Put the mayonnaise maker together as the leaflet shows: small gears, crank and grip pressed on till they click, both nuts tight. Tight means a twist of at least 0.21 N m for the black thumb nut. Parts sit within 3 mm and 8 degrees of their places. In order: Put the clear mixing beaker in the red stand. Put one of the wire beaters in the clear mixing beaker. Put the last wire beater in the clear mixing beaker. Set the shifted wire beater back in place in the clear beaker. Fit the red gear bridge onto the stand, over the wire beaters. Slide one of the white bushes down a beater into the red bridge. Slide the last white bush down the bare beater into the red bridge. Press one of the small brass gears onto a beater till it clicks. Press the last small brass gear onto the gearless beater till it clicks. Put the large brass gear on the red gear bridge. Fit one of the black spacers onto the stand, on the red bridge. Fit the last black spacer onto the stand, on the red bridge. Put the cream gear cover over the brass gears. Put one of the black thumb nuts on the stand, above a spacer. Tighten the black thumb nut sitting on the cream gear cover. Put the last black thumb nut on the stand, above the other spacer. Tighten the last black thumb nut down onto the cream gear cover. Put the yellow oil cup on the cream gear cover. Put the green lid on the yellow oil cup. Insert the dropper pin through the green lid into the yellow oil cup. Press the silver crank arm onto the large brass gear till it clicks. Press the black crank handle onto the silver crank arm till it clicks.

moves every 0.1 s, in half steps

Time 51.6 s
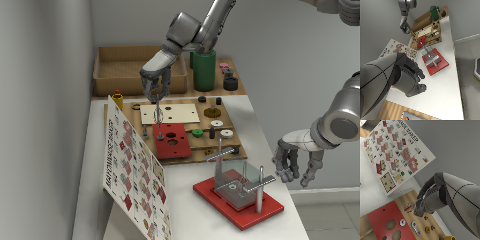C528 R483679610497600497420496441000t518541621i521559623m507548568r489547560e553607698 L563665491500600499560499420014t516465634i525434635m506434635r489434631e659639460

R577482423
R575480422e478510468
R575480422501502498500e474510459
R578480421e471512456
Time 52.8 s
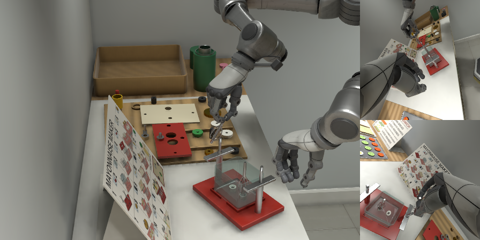C528 R527670562497600498418496443000t518541621i521559623m507548568r489547560e538616666 L563665491500600499560499420014t516465634i525434635m506434635r489434631e659638460

R545530458500502500500e489528440
R524556481
R506570497500500500500
R502574501
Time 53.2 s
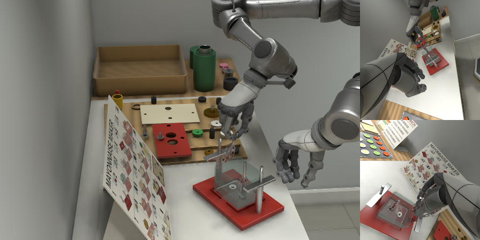C528 R535680554497600498418496443000t518541621i521559623m507548568r489547560e536624658 L563665491500600500560500420014t516465634i525434635m506434635r489434631e659639460

R502570505
R501554503
R502530501
R502512501t503512495
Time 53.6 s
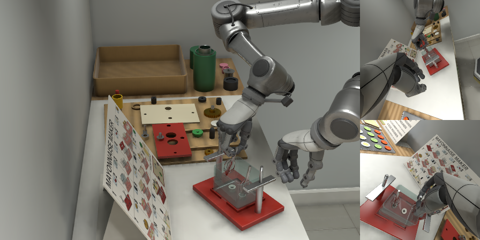C528 R534691555497600498418497443000t518541621i521559623m507548568r489547560e538632657 L563666491500600499560500420014t516465634i525434635m506434635r489434631e659639460

Rt504512495
Rt504512495
Rt504512495
Rt504512495
R501498503t504512495
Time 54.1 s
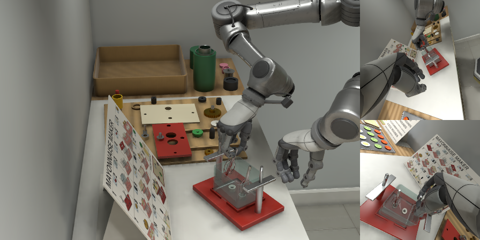C528 R534692555497600498418496443000t518541621i521559623m507548568r489547560e538632657 L563665491500600499560500420014t516465634i525434635m506434635r489434631e659639460

Rt504512495
R501498503t504512495
Rt504512495
Rt504512495
Rt504512495
Rt504512495
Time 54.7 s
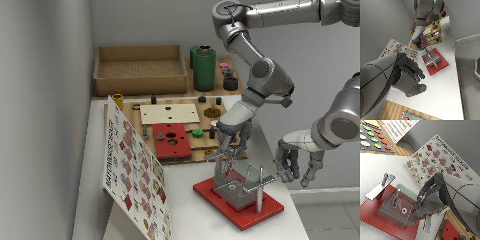C528 R534692555497600498418496443000t518541621i521559623m507548568r489547560e538632658 L563665491500600499560500420014t516465634i525434635m506434635r489434631e659639460

R503498504496500495500t504512495
R503500504491500491500t505512495
R503502504487500486500t505512495e505500525
R501502503483500484500t505512495
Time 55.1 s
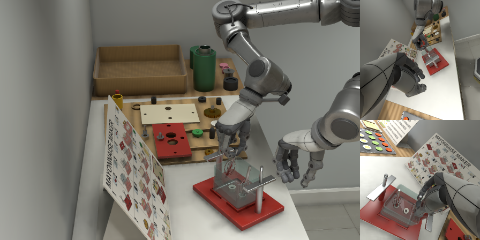C528 R535693555503600492418498443000t518541621i521559623m507548568r489547560e538633661 L563665491500600500560500420014t516465634i525434635m506434635r489434631e659638460

R501502503482500484500t505512495
R503502504483500484500t505512495
R504500502489500487500t505512495
R502500501493500492500t505512495
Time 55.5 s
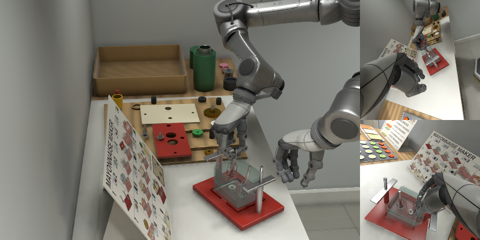C528 R535693555514597482418501443000t518541621i521559623m507548568r489547560e540634668 L563665491500600499560500420014t516465634i525434635m506434635r489434631e659638460

R502500501496500495500t505512495
R502498501t505512495
Rt505512495
Rt505512495
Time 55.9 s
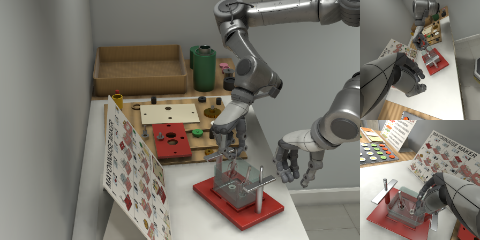C528 R535693555516597480418502443000t518541621i521559623m507548568r489547560e540634669 L563665491500600499560500420014t516465634i525434635m506434635r489434631e659638460

R502498501498500499500t505512495
R499500502494500495500t506512495
R498500504489500490500t506512495
R497500505488500489500t506512495
